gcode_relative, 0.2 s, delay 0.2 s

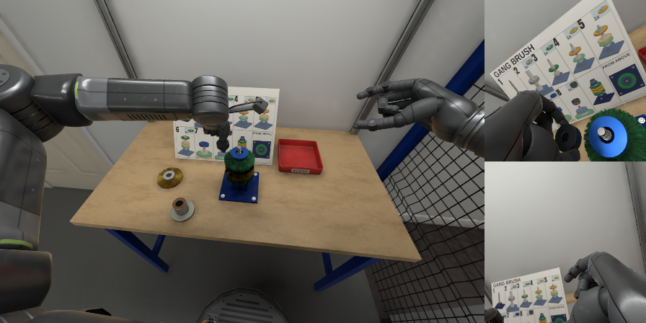R 419 -182 389, 32 83 -46, 94 -23 25, 42, tips 15 7 125, 15 85 126, 6 43 74, -10 40 66, -21 39 60. L 489 121 209, 0 0 -100, -97 -25 0, 18, tips 15 -24 124, 16 -69 125, 7 -45 63, -10 -42 56, -22 -42 51. Base. Head 7 46. Camera 80 9 575, 68 9 -73, 13 -99 0

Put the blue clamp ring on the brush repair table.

T1 G91 G1 X11.0 Y38.6 Z-24.7 A-3.9 B1.9 C5.1 S42.0
T2 G91 G1 X1.3 Y28.4 Z-35.2 A0.3 B0.2 C-6.0 S3.0
T2 M100 (thumb) 1.8 -0.4 -0.1
T2 M100 (ring) 0.1 -0.7 -0.9
